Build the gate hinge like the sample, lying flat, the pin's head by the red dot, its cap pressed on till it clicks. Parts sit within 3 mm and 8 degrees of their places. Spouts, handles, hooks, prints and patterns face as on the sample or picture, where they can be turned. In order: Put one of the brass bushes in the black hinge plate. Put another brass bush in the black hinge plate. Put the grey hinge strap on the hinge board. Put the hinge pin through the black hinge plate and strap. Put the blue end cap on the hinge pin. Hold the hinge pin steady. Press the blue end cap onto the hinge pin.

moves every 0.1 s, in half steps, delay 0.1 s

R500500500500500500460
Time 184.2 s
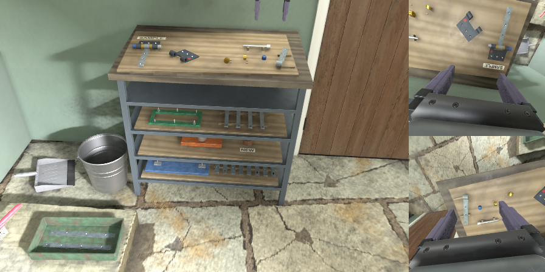C539 R561633601500600500400500508094e593536542 L463617660500600500400500508094e415577586

R496508493500502500460 L494508492
R488522481500504500460 L484518480
R477542466500508500500 L470536460
R470560452500510500460 L457550445
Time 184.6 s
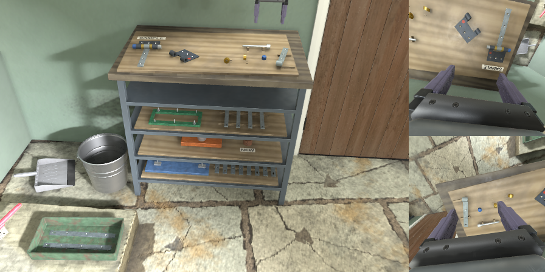C539 R559638597500600500401500511074e593538540 L459621655500600500400500508094e411581581

R463574440500512500464 L448560433
R460580435500514500500 L445566428
R460580433500514500500 L443568425
R460578435502514500500 L441568425
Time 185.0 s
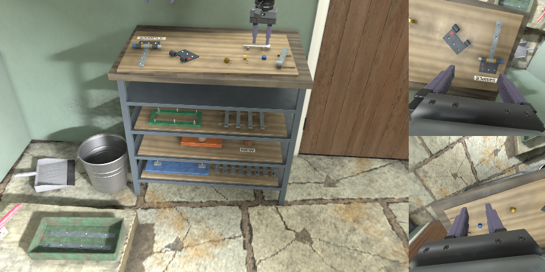C539 R550656583500600499402500521038e590544536 L447635640500600500400500508094e399590565

R464570442502514500500 L441568427
R470558452500512500500 L443568427
R477544466500508500500 L445566428
R483532476500504500500 L445566428
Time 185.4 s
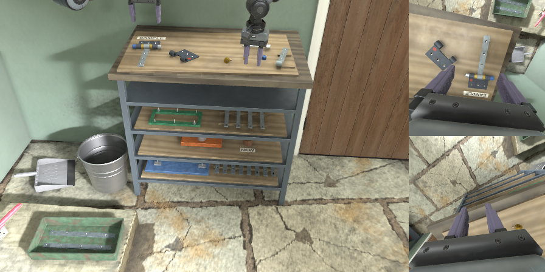C539 R543669572500600500405500530038e587551531 L435650623500600500400500508094e390594545

R491518486500502500500 L451558435
L459548447
L468536462
L478526472
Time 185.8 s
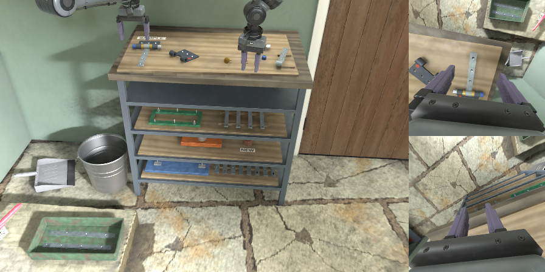C539 R542671570500600500405500531038e586553531 L425661611500600500400500508094e387593531

L488516483
hold
hold
R500500500
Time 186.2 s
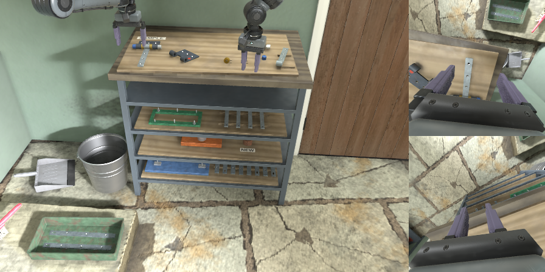C539 R542671571500600500405500531038e586553531 L423663609500600500400500508094e386592529

hold
B501501500
B508504500
B520510500
B532517500
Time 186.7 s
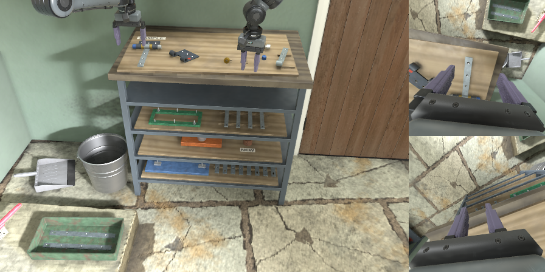C539 R541671574500600500405501531038e584553535 L422663612500600500400500508094e385592533

B542523501
B548527501
B550528500
B549527500
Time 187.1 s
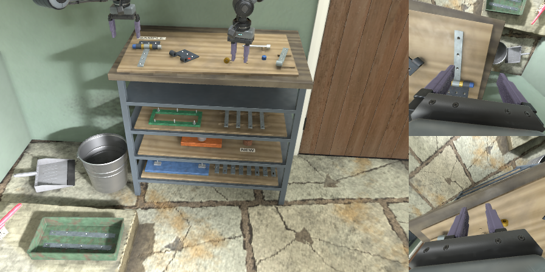C539 R530671596500600500405500531038e575553556 L412663634500600500400500508094e375592554

B544524500
B537520500
B526514500
B512507500
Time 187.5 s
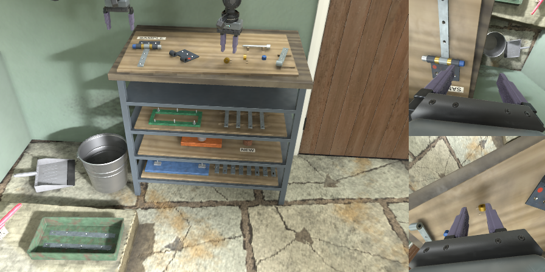C539 R522671614500600500405500531038e567553574 L404663652500600500400500508094e367593571

hold
hold
hold
hold
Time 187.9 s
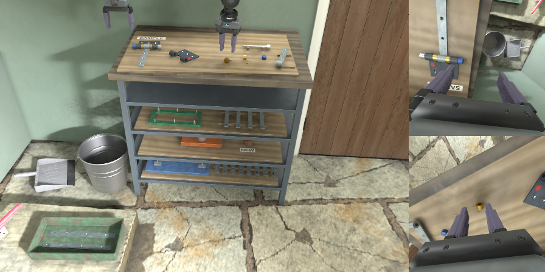C539 R522671614500600500405500531038e567553574 L404663652500600500400500508094e367592572

hold
hold
hold
R502506517500502500500
R503512531
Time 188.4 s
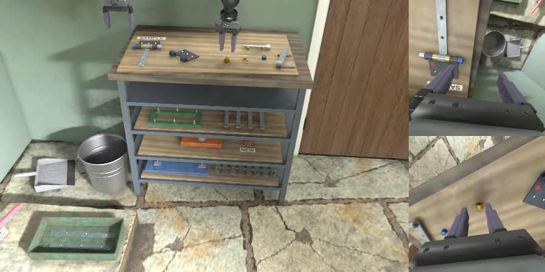C539 R523672615500600500405500531038e566554574 L404663652500600500400500508094e367592572

R503524531500502500500
R503538521500502500500
R502546511
R499546504
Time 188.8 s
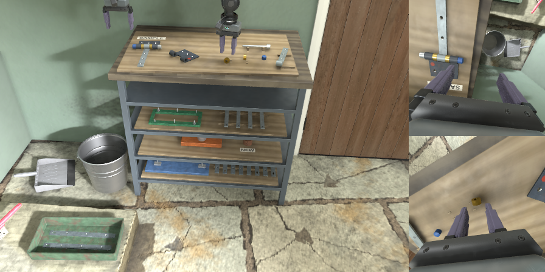C539 R523679620500600500405500532038e562560577 L404663652500600500400500508094e367593572

R498538500
R500528500502500500462
R502514500
R500506500500500500500
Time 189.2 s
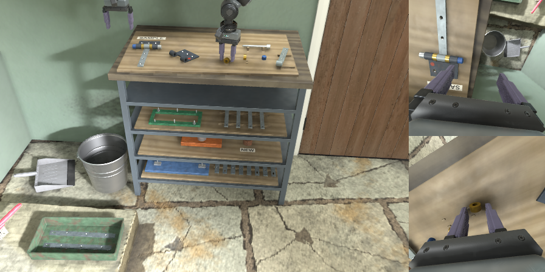C539 R523686620500600500405500532038e559563577 L404663652500600500400500508094e367592572

R500502500
hold
hold
hold
hold
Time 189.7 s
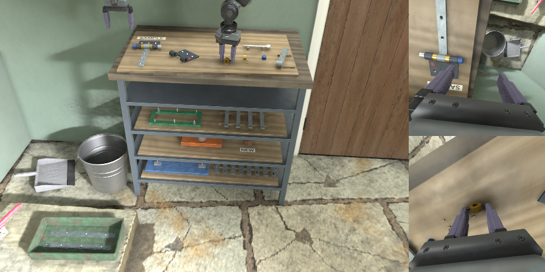C539 R523686620500600500405500532038e559564577 L404663652500600500400500508094e367592572

hold
hold
hold
R500480500
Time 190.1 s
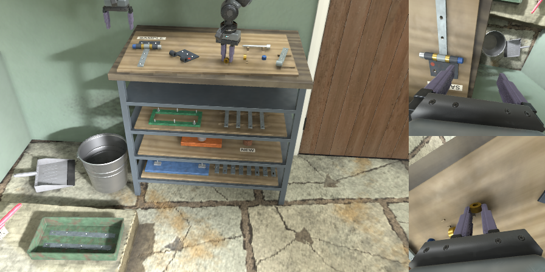C539 R523686620500600500405500532023e559564577 L404663652500600500400500508094e367592572

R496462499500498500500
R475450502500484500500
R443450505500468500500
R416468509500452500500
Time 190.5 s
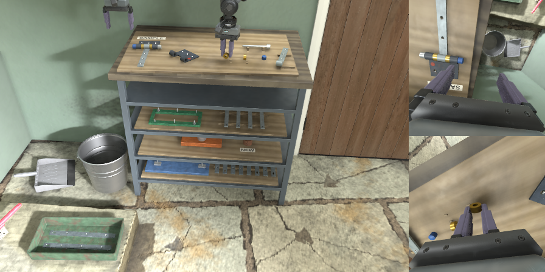C539 R517676621500600500402500520023e561560578 L404663652500600500400500508094e367592572

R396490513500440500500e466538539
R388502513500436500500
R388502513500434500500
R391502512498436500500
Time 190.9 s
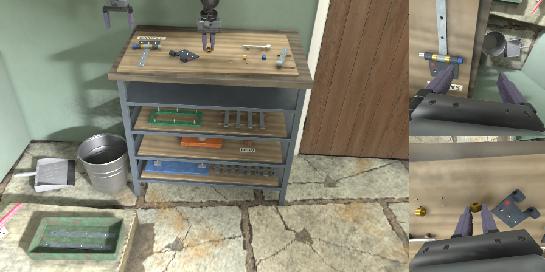C539 R496675623500600500402500478006e552570586 L404663652500600500400500508094e367593572

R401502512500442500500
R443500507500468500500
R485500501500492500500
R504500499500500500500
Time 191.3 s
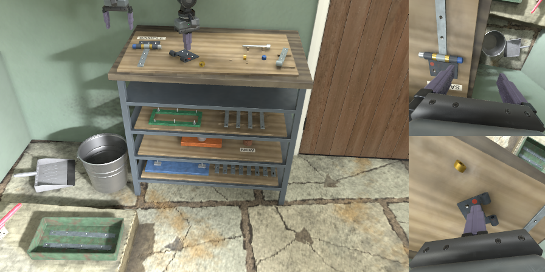C539 R479675625500600500415500447000e544575592 L403663652500600500400500508094e367593572

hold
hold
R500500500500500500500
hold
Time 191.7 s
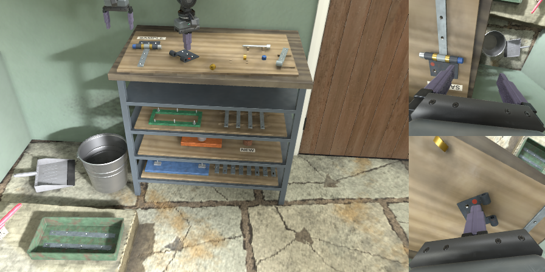C539 R480675625500600500415500447000e544575592 L404663652500600500400500508094e367593572

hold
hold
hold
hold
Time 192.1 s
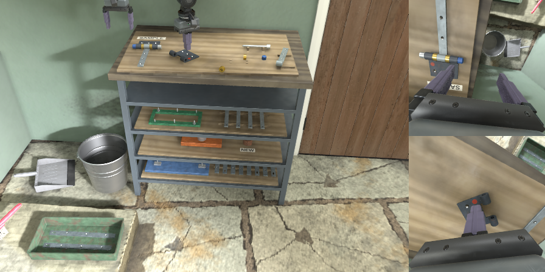C539 R480675625500600500415500447000e544575592 L404663652500600500400500508094e367593572

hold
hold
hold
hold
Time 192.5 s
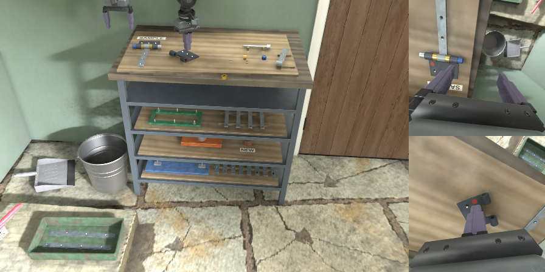C539 R480675625500600500415500447000e544575592 L404663652500600500400500508094e367593572

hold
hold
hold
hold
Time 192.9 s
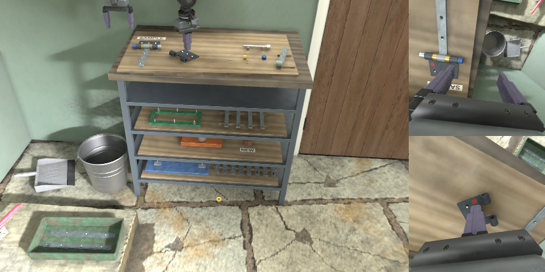C539 R480675625500600500415500447000e544575592 L404663652500600500400500508094e367593572

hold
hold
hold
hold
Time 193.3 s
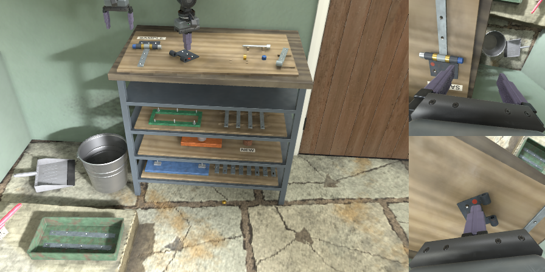C539 R480675625500600500415500447000e544575592 L404663652500600500400500508094e367593572

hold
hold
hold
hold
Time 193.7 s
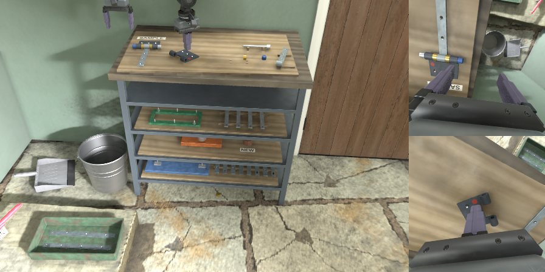C539 R480675625500600500415500447000e544575592 L404663652500600500400500508094e367593572

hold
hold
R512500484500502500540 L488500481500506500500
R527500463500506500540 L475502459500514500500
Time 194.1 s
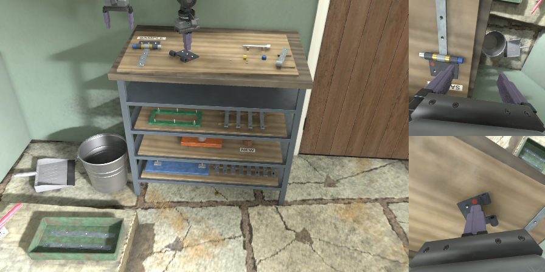C539 R480675625500600500415500448000e545575591 L404663652500600500400500508094e366592570

R545500437500508500540 L460506431500524500500
R559500423500510500540 L448506414500530500500
R568500411500512500540 L439506402500534500500
R571498408500514500538 L436506397500536500500
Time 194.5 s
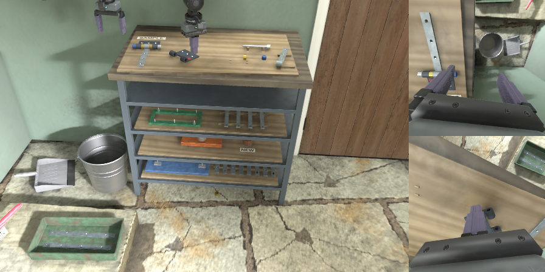C539 R491675611500600500411500454013e556566581 L393664636500600500404500527094e360586551

R573498406500514500500 L438506397500536500500
R573500406500514500500 L441504402500534500500
R573500404500514500500 L446504414500530500500
R573498406502514500500 L455504430500524500500
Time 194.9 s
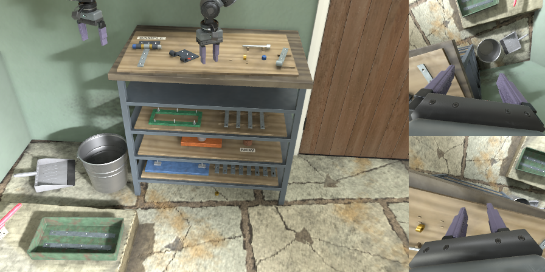C539 R507675589501600500407500464044e567552571 L380665613500600500415500552094e357573531

R573498408502514500500 L467502449500518500500
R573500408500514500500 L477502466500512502500
R570500409500514500500 L490502483500506502500
R570500411500512500500 L497500495500502500500
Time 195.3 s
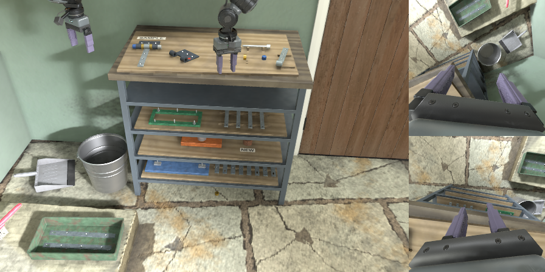C539 R523675568500600500404500474044e571542564 L373665603500600500422500563094e355567525

R561498424500510500500
R550498436500510500500
R533500454500508500500
R524500469500504500500
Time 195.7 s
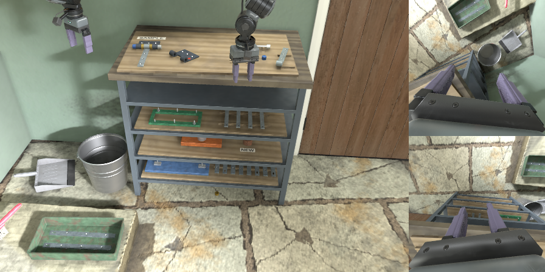C539 R536674552500600500402500482044e573537561 L373665603500600500422500563094e355567525

R511500486
R503500495
hold
hold
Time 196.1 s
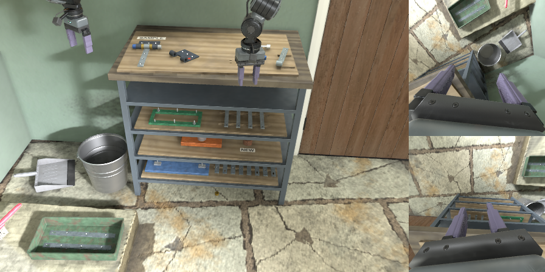C539 R538674549500600500402500483044e573537561 L373665603500600500422500563094e355567525

R503492480488502499500
R506482458472502498500
R509470432456502494500
R513458409442504493500
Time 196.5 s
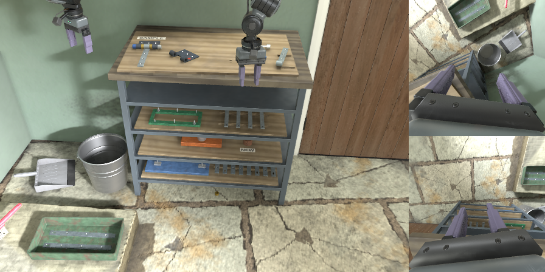C539 R539670540502598480401499484044e574534563 L373665603500600500422500563094e355567525

R514448394434504491500e501506523 L500500500
R516444395430502490500
R515450409437502489500
R511456425448502492500
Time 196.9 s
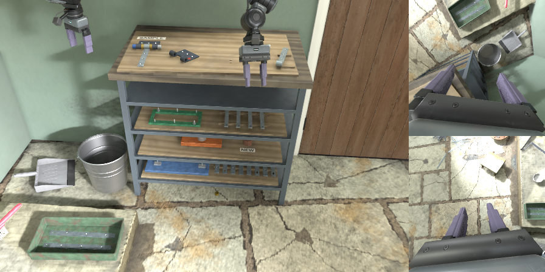C539 R542659518507577437401499487044e573538566 L373665603500600500422500563094e355567525

R509468445463502493500
R505478462472500496500
R502488482
R501496496496500499500
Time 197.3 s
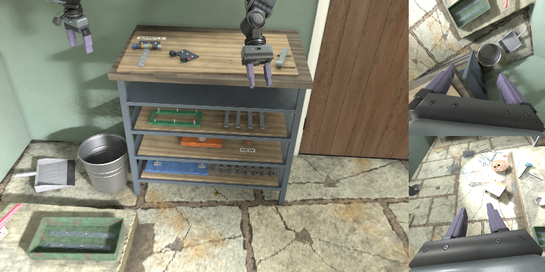C539 R544654510509563423401500488044e571544567 L373665603500600500422500563094e355567525

R502500499
hold
hold
hold
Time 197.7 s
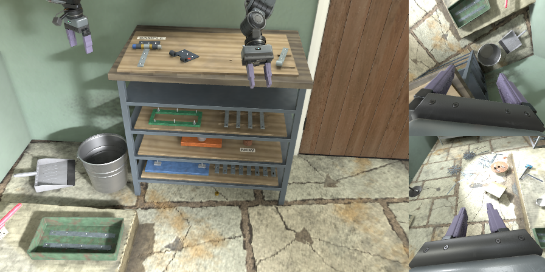C539 R544654509509562422401500488044e571544567 L373665603500600500422500563094e355567525

R498518518516500502500
R494538536534500504500
R493550550546500506500
R491556557552500508500
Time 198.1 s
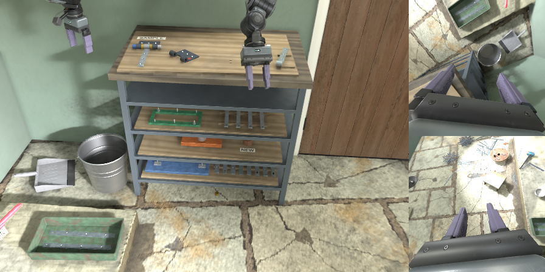C539 R543661516507578438401500488044e572540565 L373665603500600500422500563094e355567525

R494546552546500505500
R497530538534500504500
R499516520518500502500
hold
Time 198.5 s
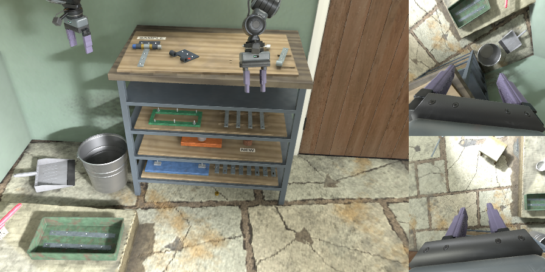C539 R542669525505591459401500488044e573537564 L373665603500600500422500563094e355567525

hold
hold
hold
B496496500
B490490500
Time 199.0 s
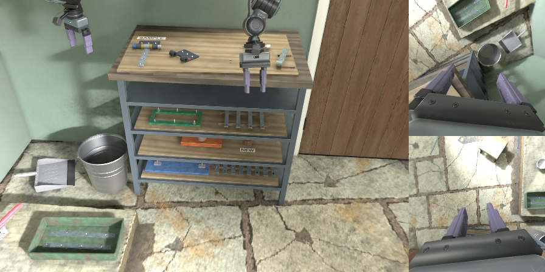C539 R542669525505591460401500488044e574537563 L373665603500600500422500563094e356567525

R503498497 B484483500
B477476500
B471470500
B466465500
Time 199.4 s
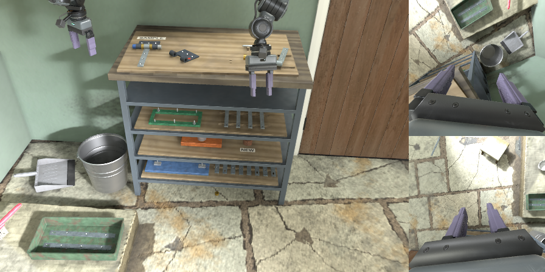C539 R549669516505591460401500488044e583537553 L381665594500600500422500563094e365567514

B462461500
B458457501
B456454501
B454452500
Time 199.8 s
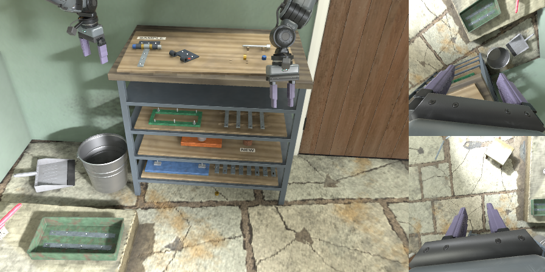C539 R566669497505591459401500487044e600537533 L398665575500600500422500563094e383567495

B453452500
B454453500
B456454500
B458456500
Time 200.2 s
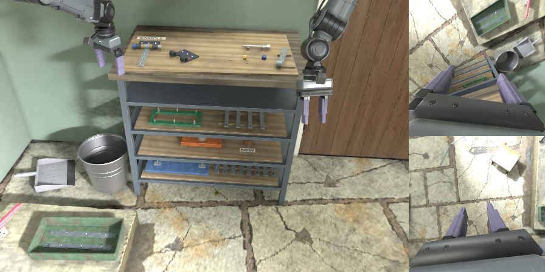C539 R589669472505591459401500487044e620537511 L420665550500600500422500563094e402567473

B461459500
B465464500
B470469501
B475475501
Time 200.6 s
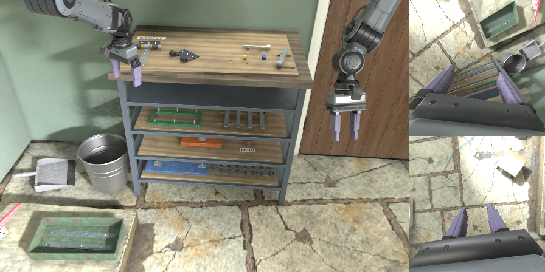C539 R603668457505591459401500487044e635537494 L434665534500600500422500563094e417567455

B481481500
B488488500
B495495500
hold
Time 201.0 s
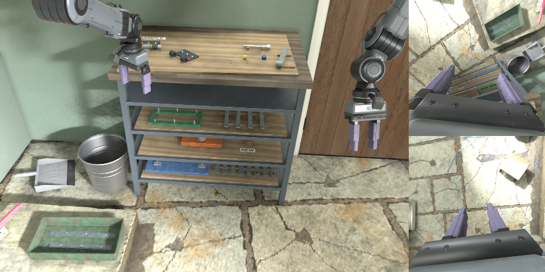C539 R610668449505591459401500487044e641537488 L441665526500600500422500563094e423567449

hold
hold
hold
hold
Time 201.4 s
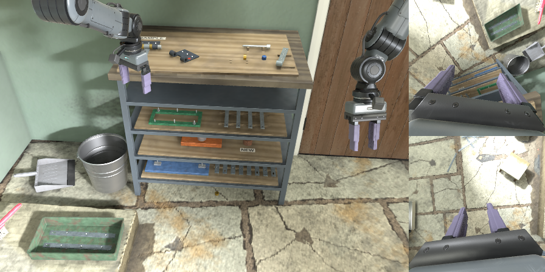C539 R609669449505591459401500487044e640537488 L440665527500600500422500563094e423567449

R500504500 L500504500
R500512500e500512500 L500512500e500512500
R500518500e500520500 L500518500e500520500
R500524500e502524500 L500522500e500526498
